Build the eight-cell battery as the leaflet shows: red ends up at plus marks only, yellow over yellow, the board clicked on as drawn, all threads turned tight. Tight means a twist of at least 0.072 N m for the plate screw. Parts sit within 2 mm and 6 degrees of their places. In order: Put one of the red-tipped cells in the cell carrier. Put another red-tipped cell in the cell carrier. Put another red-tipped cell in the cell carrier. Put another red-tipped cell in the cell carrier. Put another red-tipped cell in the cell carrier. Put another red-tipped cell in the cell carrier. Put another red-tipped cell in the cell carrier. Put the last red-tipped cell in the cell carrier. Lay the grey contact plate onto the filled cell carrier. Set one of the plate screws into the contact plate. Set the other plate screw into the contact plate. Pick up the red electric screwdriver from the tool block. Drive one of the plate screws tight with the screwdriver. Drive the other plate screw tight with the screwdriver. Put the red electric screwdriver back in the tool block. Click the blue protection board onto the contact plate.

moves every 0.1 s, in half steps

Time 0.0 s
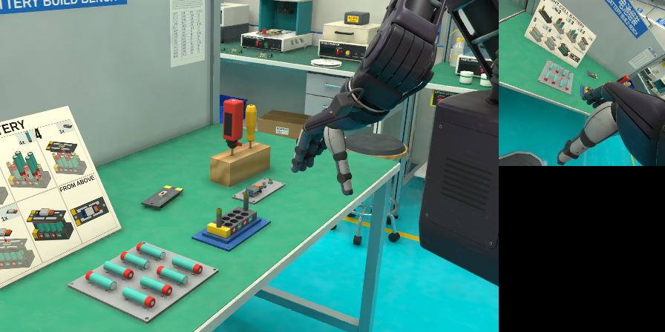C521 R528572428500600500442500581080t513490603i518589604m503590605r489590602l476588586e573499462

hold
B503502503
B512508511
B524517522
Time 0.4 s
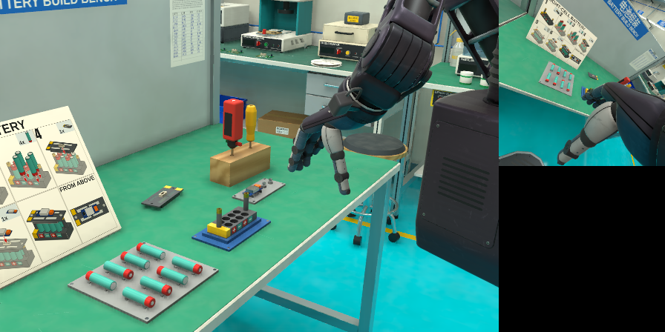C521 R527571427499600500440500580080t513490603i518589604m503590605r489590602l476588586e570499462

B534525532
B541531539
B546534543
B548536545
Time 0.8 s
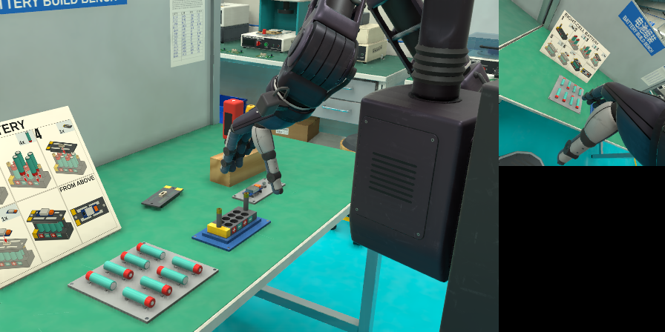C521 R501572426500600500431500572080t513490603i518589604m503590605r489590602l476588586e544499465

B547535544
B543532541
B536526534
B527519526
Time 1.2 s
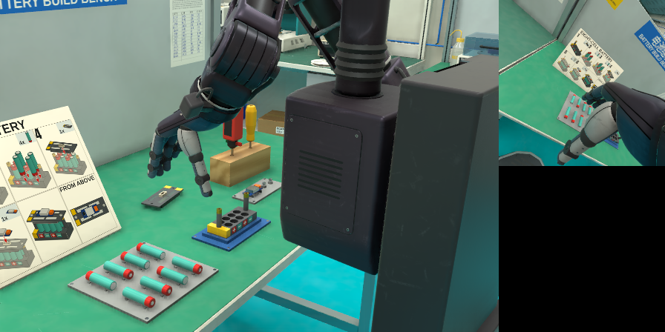C521 R478572421500600500423500564080t513490603i518589604m503590605r489590602l476588586e517499465

B516511515
hold
hold
hold
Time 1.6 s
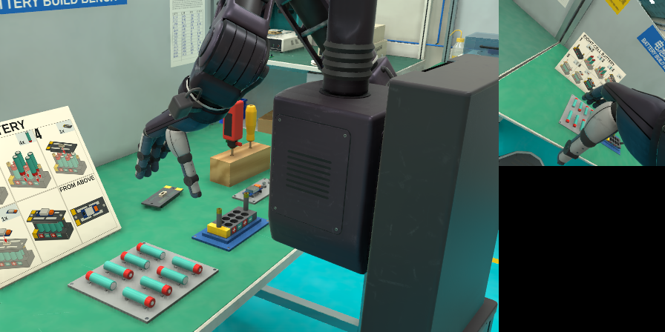C521 R477572420500600500422500562080t513490603i518589604m503590605r489590602l476588586e511498464

hold
hold
hold
hold
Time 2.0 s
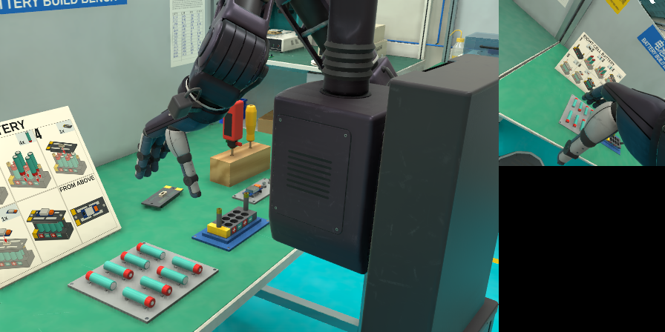C521 R476572420500600500422500562080t513490603i518589604m503590605r489590602l476588586e511499465

hold
hold
R502502501497504497500
R508506501490510492500e501500509
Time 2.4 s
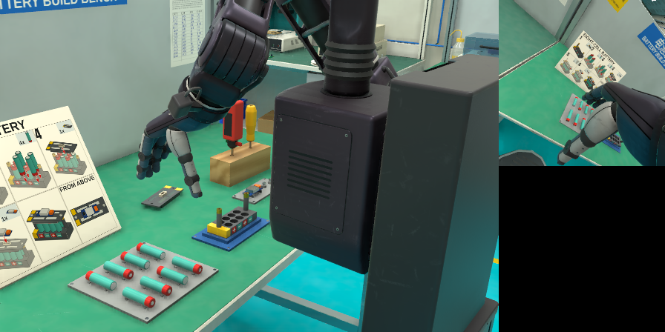C521 R477572420502600498423502564080t513490603i518589604m503590605r489590602l476588586e510499465

R515510501481516487500e502498518
R522514499470526482500e502498526
R527514496461536476500e501498534
R530510491453546470500e501500540
